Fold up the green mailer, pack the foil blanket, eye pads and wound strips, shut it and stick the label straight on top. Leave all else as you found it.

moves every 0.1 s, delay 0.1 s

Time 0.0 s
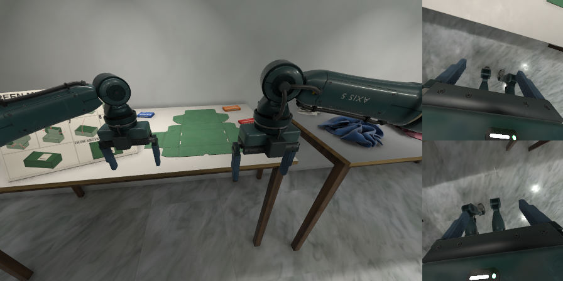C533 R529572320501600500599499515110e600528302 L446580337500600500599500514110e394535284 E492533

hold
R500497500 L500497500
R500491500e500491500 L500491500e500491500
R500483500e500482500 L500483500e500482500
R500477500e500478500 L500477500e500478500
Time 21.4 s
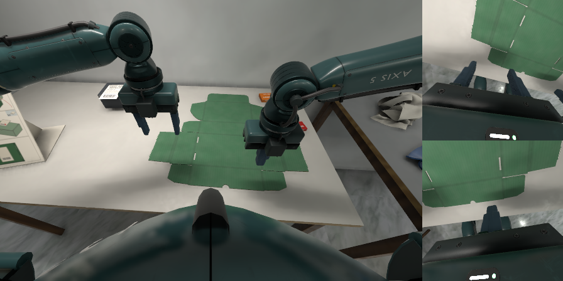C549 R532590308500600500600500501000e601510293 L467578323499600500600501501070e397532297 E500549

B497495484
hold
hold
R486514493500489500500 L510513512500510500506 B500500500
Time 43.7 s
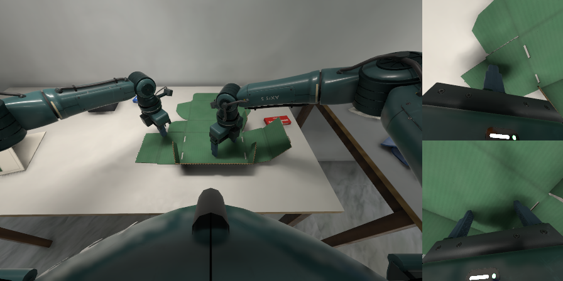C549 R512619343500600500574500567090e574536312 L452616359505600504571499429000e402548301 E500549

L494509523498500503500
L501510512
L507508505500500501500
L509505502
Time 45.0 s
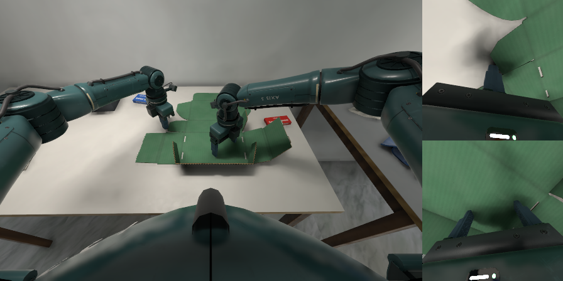C549 R512619343500600500574500567090e574536312 L452618370499600500571501430000e415550307 E500549

L514479501
L520476501e507487504
L530480501e514488506
L537489501500501497500e519494507
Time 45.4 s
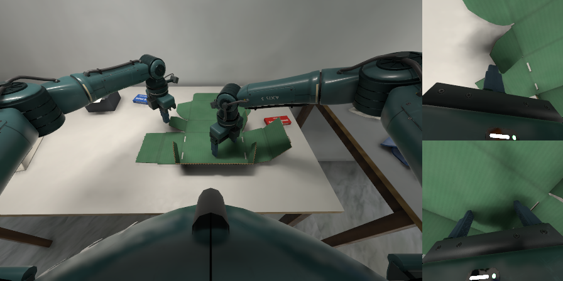C549 R512619343500600500574500567090e574536312 L455609370499600500571501430000e416546308 E500549

L539502501500501491500e513503504
L533510502500500486500e505512500
L527513501500500484500e500516499
L525515501500500483500
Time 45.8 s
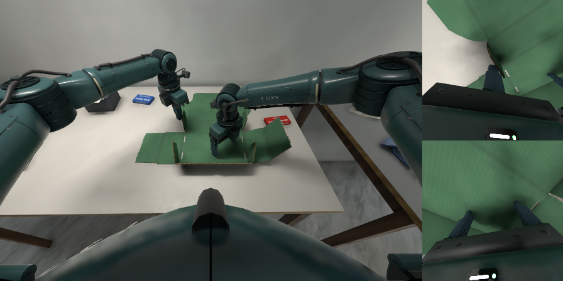C549 R512619343500600500574500567090e574536312 L470607370510599500571493429000e421547309 E500549

L523522501499500485500
L520526501499500487500
L512519501500500492500
L502506501500500498500
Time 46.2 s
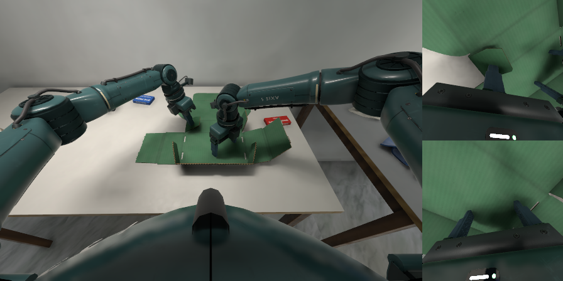C549 R512619343500600500574500567090e574536312 L480615370532595500567477429000e422555308 E500549

L488488501500500506500
L474476501500500512500
L465476502500500515500
L462485501499500516500
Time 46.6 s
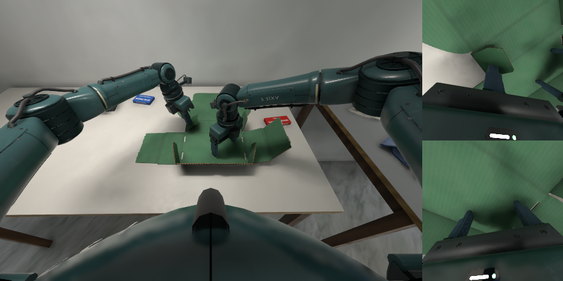C549 R512619343500600500574500567090e574536312 L476611370526597500568482429000e420552308 E500549

L460494499499500516500e490484498
L458500495500500515500e484486496
L457505486500500509500
L457509477
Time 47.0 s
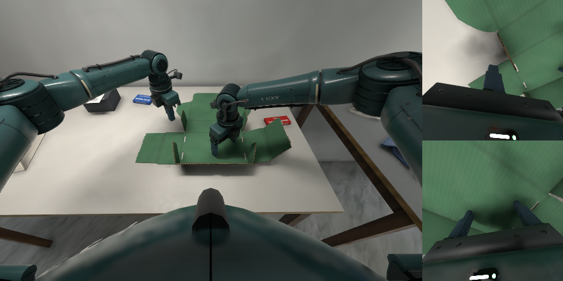C549 R512619343500600500574500567090e574536312 L458607369503600500571498429000e415545307 E500549

L458512473
L459512472
L460513471
L462515472
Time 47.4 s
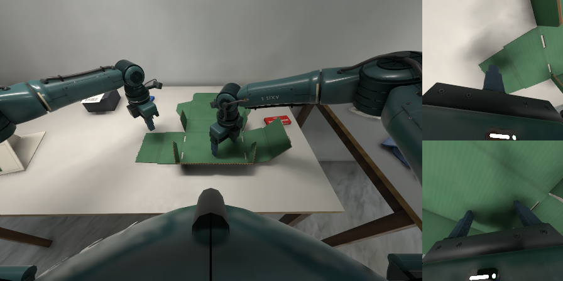C549 R512619343500600500574500567090e574536312 L440610357500600501571500429000e396546297 E500549

L471519478e477501478
L482519485
L495515493
L505510498
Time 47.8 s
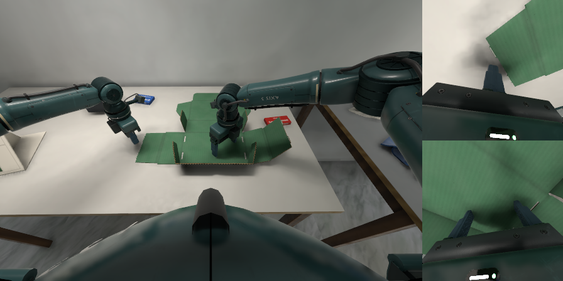C549 R512619343500600500574500567090e574536312 L427617347501600500571500429000e385547287 E500549

L510505501
L510503502
L506502502
L504502502500500500500
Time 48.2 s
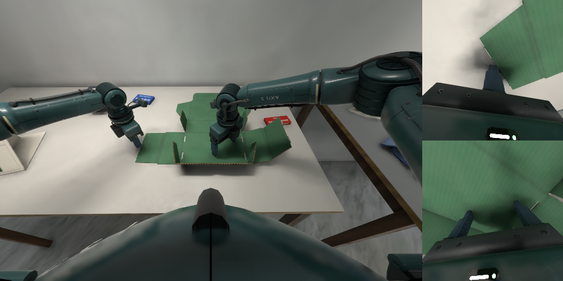C549 R512619343500600500574500567090e574536312 L430620346500600500571500429000e386548288 E500549

hold
hold
L504501502
L505501502
L505497502
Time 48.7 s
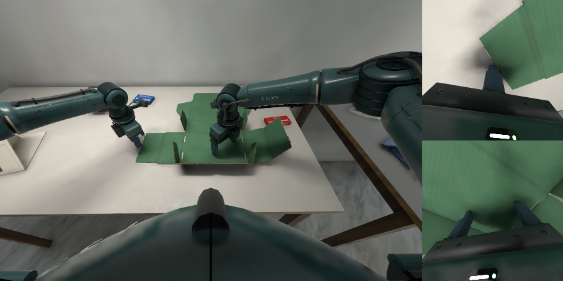C549 R512619343500600500574500567090e574536312 L430620346499600500571501430000e387548288 E500549

L506491502
L507486502
L509483502
L513480502
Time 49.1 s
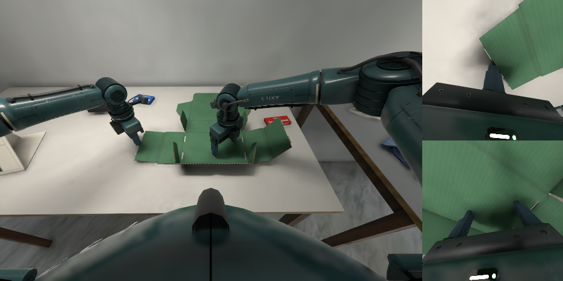C549 R512619343500600500574500567090e574536312 L431615346499600500571501430000e387547288 E500549

L517479502
L521483502
L523487502
L525489502
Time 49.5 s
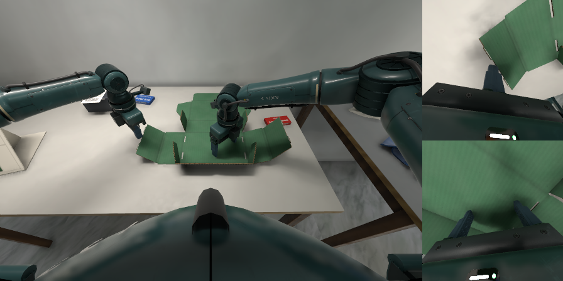C549 R512619343500600500574500567090e574536312 L436606346499600500571501430000e388544290 E500549

L525490502
L525486502
L526478502e512488511
L531476501500500498500
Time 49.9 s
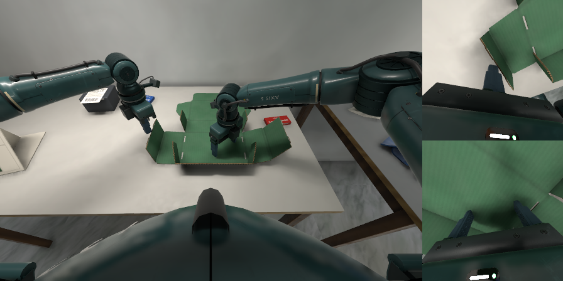C549 R512619343500600500574500567090e574536312 L446599346500600500571500429000e392542294 E500549

L536480501500500496500
L542487501500500491500
L545494501499500486500
L542501502499500485500
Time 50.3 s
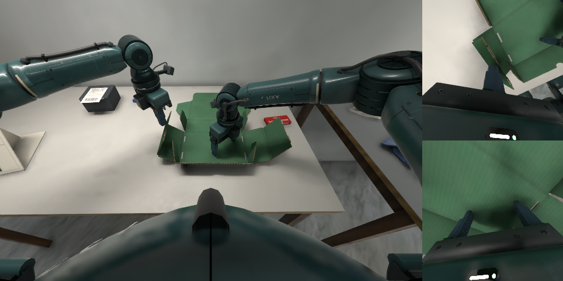C549 R512618343500600500574500567090e574536312 L462591346509600500571494429000e398538299 E500549

L533504502500500488500
L505501502500500497500e500499500
L476495501500500506500e490489494
L464489501500500510500
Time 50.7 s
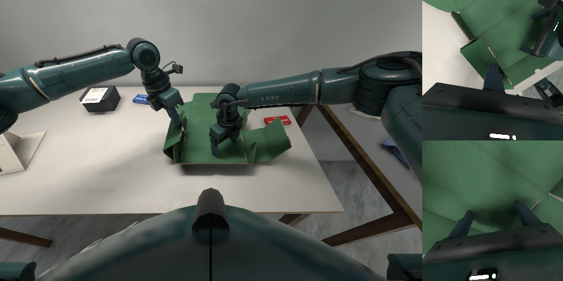C549 R512619343500600500574500567090e574536312 L470591346519598500570486429000e401541301 E500549

L464485501500500510500
L467479502500500511500
L471478502500500510500
L483486502499500506500
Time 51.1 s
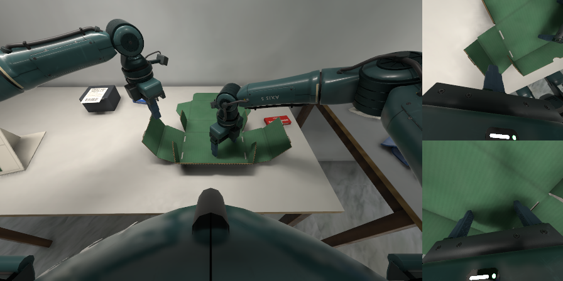C549 R512619343500600500574500567090e574536312 L455583346504600501571498429000e397535298 E500549

L494496501
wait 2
L500501502
hold
L500502503
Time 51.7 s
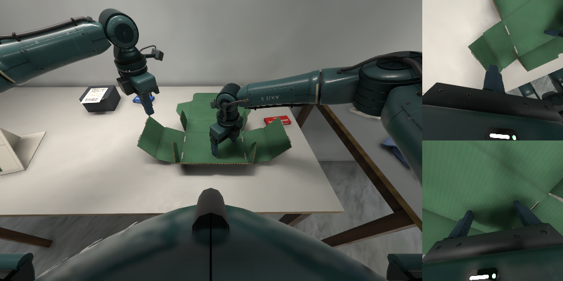C549 R512619343500600500574500567090e574536312 L452580346500600500571500429000e396533297 E500549

L500503504
hold
hold
hold
L505503510500508500516
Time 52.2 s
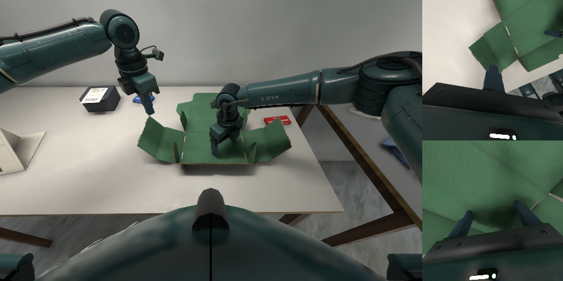C549 R512619343500600500574500567090e574536312 L452581347500600500571500429000e397533297 E500549

L511506520500515500532
L513507524500518501500
L513507523500518501536
L512507522500518500500
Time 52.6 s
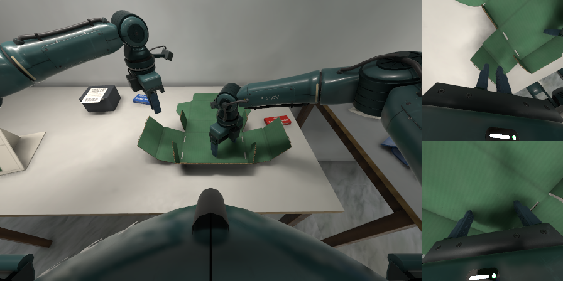C549 R512619343500600500574500567090e574536312 L456582353500600500557500418021e402534301 E500549

L512509522500518500534
L513512522500517500500e521501509
L514516521500517500532
L515521520501516500500
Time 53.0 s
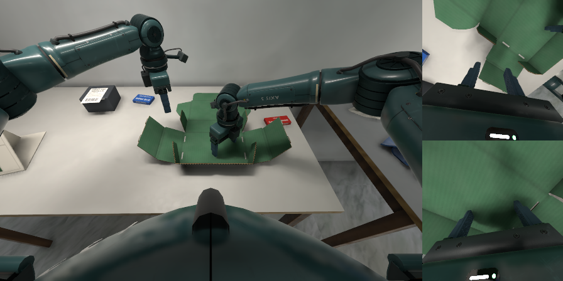C549 R512619343500600500574500567090e574536312 L462586362500600499533499406057e412536306 E500549

L515526518501515500530
L515527517500515500500
L514528515500515500522
L510532509500510500500
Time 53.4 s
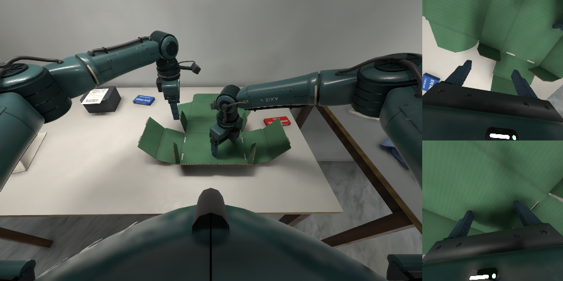C549 R512620343500600500574500567090e574537312 L468596370500600500509500400093e423541310 E500549

L504534501500504500508
L501531495
L500525492
L499516491
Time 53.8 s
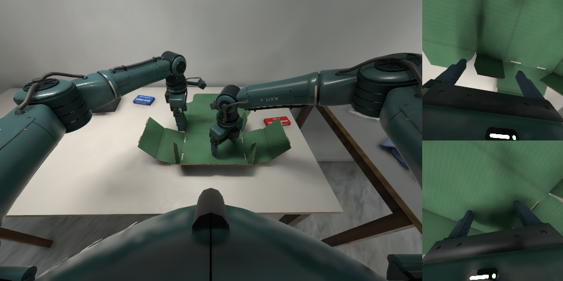C549 R512620343500600500574500567090e574537312 L471610371500600499500499400110e427548311 E500549

L499509490e489501498
L500504493e491497498
hold
L500502498499500500500
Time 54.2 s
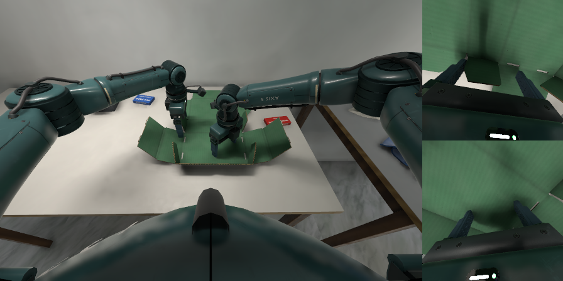C549 R512619343500600500574500567090e574536312 L471613367500600501500501400110e423548310 E500549

hold
hold
L501502498
hold
L501498495
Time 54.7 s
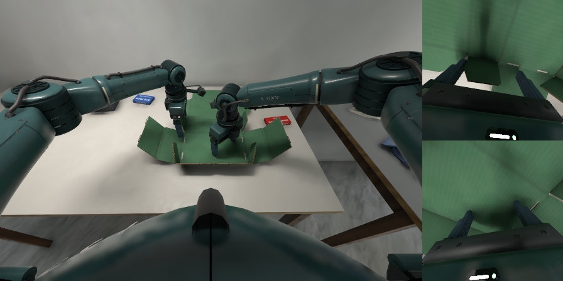C549 R512619343500600500574500567090e574536312 L471613367500600502501502400110e423548309 E500549

L501493491
L501489487
L501487485497501500500
L501484483494501500500
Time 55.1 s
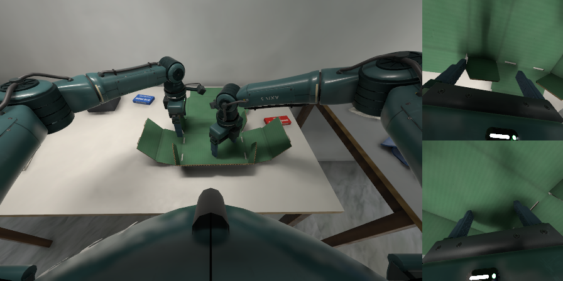C549 R512619343500600500573500568090e574536312 L471609364500600502501502400110e420546309 E500549

L500483479491500500500
L500485475488501500500
L500488472487502500500
L499494470490502500500
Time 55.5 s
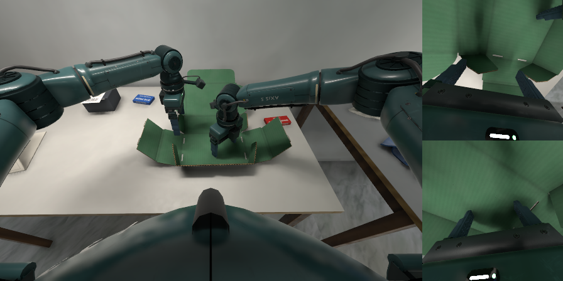C549 R511619343500600500573500568090e574536312 L471600356500600492499492400110e417543308 E500549

L498500469493503500500
L498506470494503500500e486502494
L499509473495502500500e487502494
L499509482
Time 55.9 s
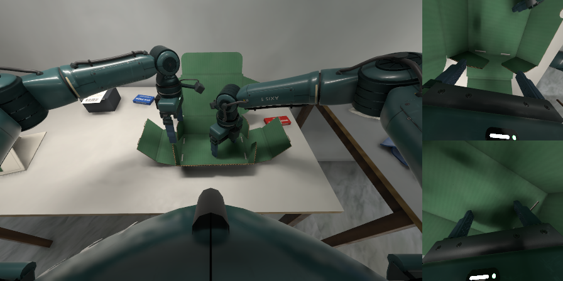C549 R511619343500600500573500568090e574536312 L470598344500599487496487401110e411542306 E500549

hold
hold
hold
L499506493498498500500
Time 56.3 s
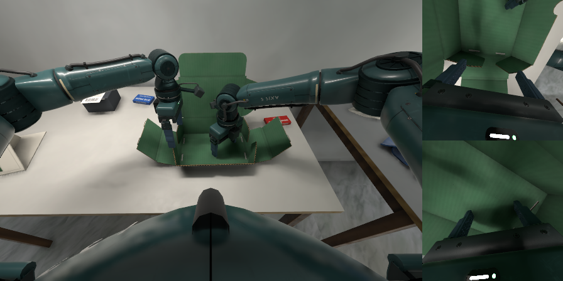C549 R511619343500600500573500568090e574536312 L470598341500599487495487401110e409542305 E500549

L499508488499496500500
L498509489502496501500
L499509493503498501488
L499508499
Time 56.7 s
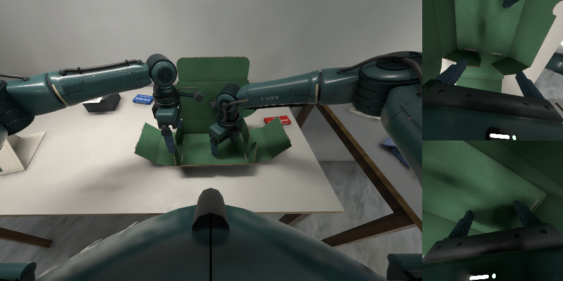C549 R511619343500600500573500568090e574536312 L470600337500600491499491400110e406543304 E500549

L499508506500500500476
L499508510501500500500
L499508511503500501482
L499508512506501501500
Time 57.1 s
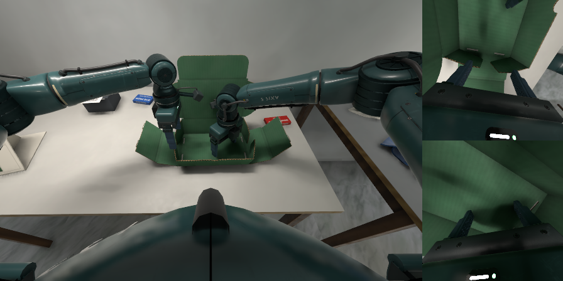C549 R511619343500600500573500568090e574536312 L470600339501600492499492400081e406543304 E500549

L499507511507501500500
hold
L500507504
hold
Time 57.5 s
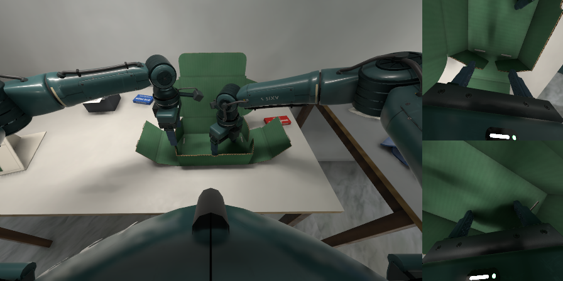C549 R511619343500600500573500568090e574536312 L470600342500600501498501400074e405542303 E500549

hold
hold
R501498500500500500500
R501482499500499500491
R502466500501504500500
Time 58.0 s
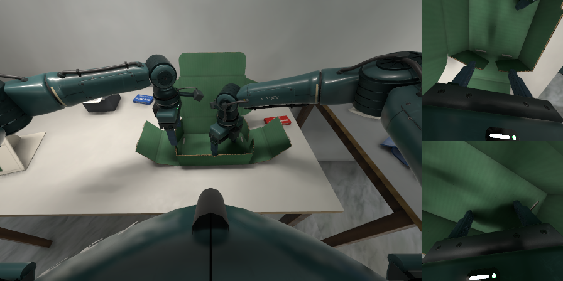C549 R512618342500600499573500568090e574536312 L470600343500600501498501400074e406542303 E500549

R505460501500510500484
R507461501500514500500
R508462502500517500485
R510463502499518500500e510479493
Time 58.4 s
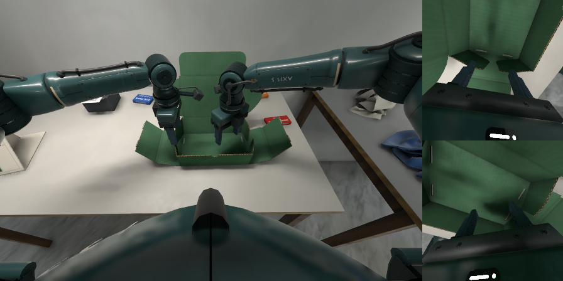C549 R514602342500600501581500559069e578527310 L470600343500600502498502400074e405542303 E500549

R514467502499517501495e513479491
R522475502499516504500
R529483502498514508500
R536489504497513511500
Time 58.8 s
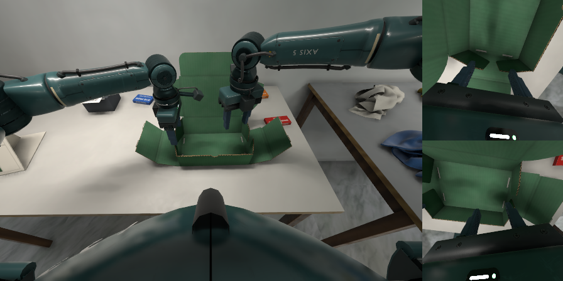C549 R520588343498600500593502536055e586519306 L470600343500600502498502400074e406542303 E500549

R539493504497513512500
R541495504497513512500
R541497504497512511500
R540502504497510512500
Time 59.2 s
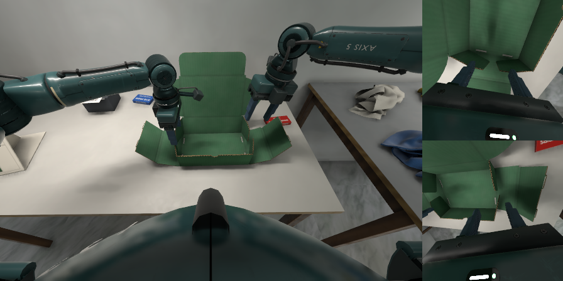C549 R537584344480598498597520516055e604523296 L470600343500600502498502400074e405542303 E500549

R538507504498508513500e529515474
R538517503498505515500e526518474
R537525502499502517503
R537529502499500517500
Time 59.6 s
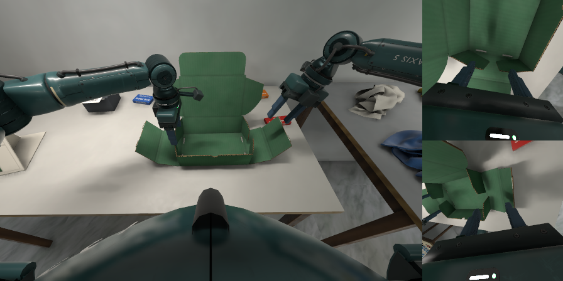C549 R553586346460592498592540504055e617529284 L470600343500600502498502400074e406542303 E500549

R534528502500500516500
R523521502500500512500
R512514502500500507500e502519495
R505510502500499505500e500528497
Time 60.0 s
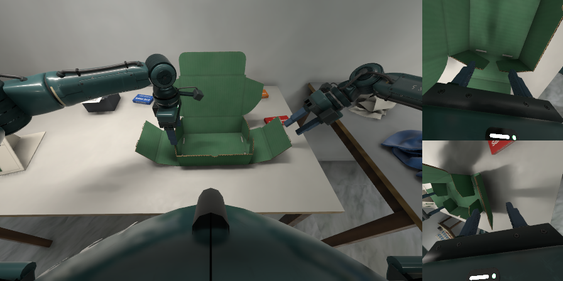C549 R567597346440580498580560503058e623539277 L470600343500600502498502400074e405542303 E500549

R506511500499500504500e499536495
R506510501500500504500e497539494
R507510501500500505500e494541493
R503514501500500505500e489544495
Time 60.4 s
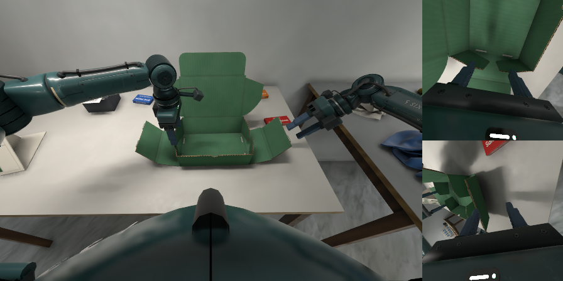C549 R570602346434575497575566503058e622554275 L470600343500600502498502400074e405542303 E500549

R495519501499500506500e482547497
R488521501499500506504e475550498
R487510500500501500500e481534499
R487494500500501494510
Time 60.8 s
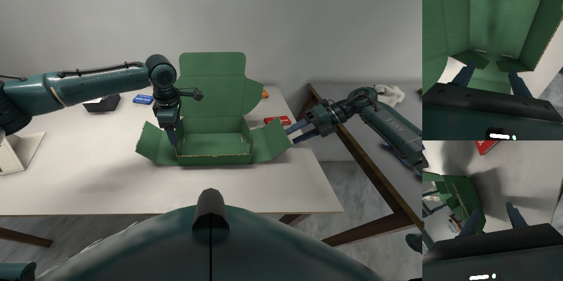C549 R568609346428569497569572503058e615574274 L470600343500600502498502400074e405542303 E500549

R482480501500500492500 L499507499
R474476500500500494519
R466479500500500501500
R460485500500500509500 L500507499498500500493
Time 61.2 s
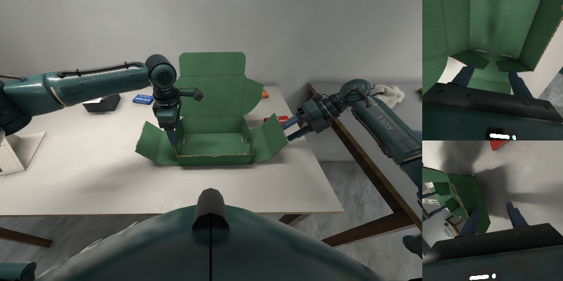C549 R560603346435576497576565502064e613575275 L470600343500600502498502400074e405542303 E500549

R460491500500500508500 L499509499
R463497500500500504496 L499511500498499500489
R466500500 L498512500498498500500
R467503499500500500490 L498512500498497501500
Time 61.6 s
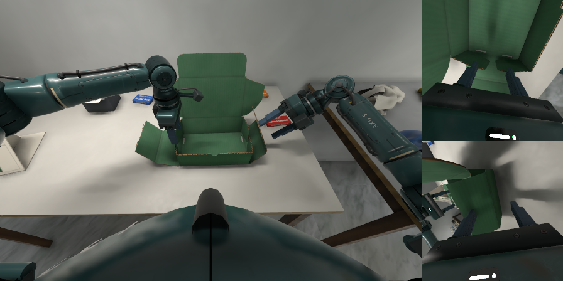C549 R544598345428570498570572502076e608578278 L470601342500600502499502400059e405543303 E500549

R466505499 L498513500
R467507500500499499500
R478506500
R492503501
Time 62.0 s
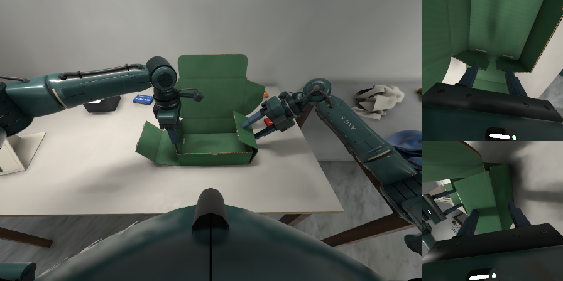C549 R529599345429570498570572503066e603581282 L470601343500600502501502400059e405543303 E500549

R499502501
hold
R500502501499500500495
R500503501499500494500
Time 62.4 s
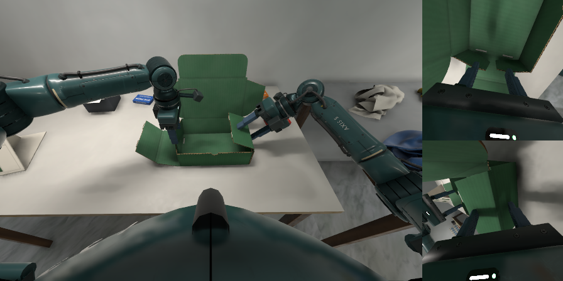C549 R527600345429570497570571503066e602581283 L470601343500600502501502400059e405543303 E500549

R499505501500500487491
R498507501501500483500
R499508501500500482496
R499509501500500482500
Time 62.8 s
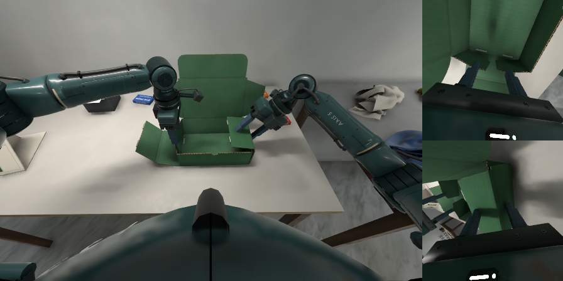C549 R527602345443582498582557503054e600578286 L470601343500600502501502400059e405543303 E500549

R499510501500500483496
R500509501500500483500
R501509501500500483496
R501509502501500483500e485495513
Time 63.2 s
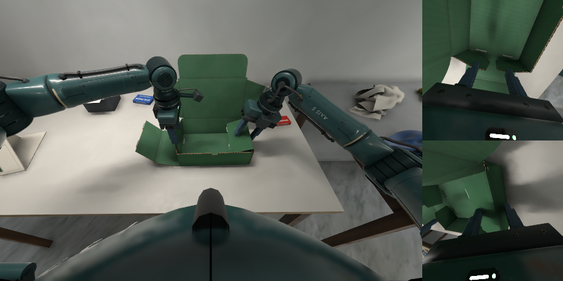C549 R527605345466594499594534503046e596574293 L470601343500600502501502400059e405543303 E500549

R502509502501500483500e485496512
R501509503504500484500
R501511505508501485496
R500512507511501489500
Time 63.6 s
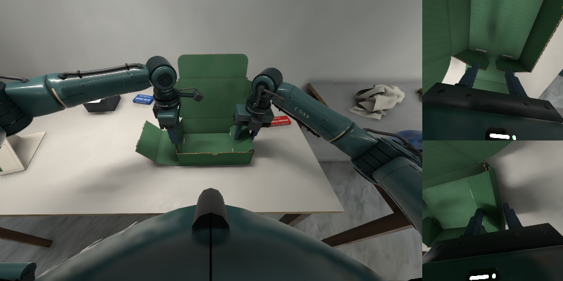C549 R528608345490599504599510504042e590572298 L470601343500600502501502400058e406543303 E500549

R500513508513501493496
R502513508515500497500
R503512509517500499492
R504509510517500500500
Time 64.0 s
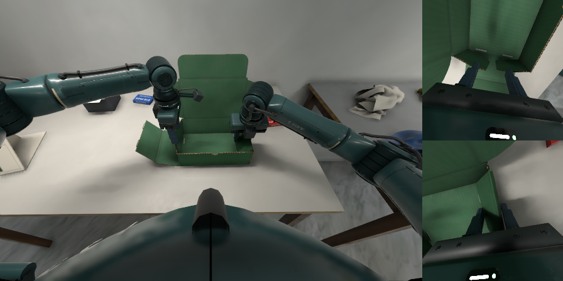C549 R528612348499597525600500504035e591573297 L470601343500600502501502400058e406543303 E500549

R505507510517500500490
R506506508513500500490
R505505505507500500490
R506504504503501500490
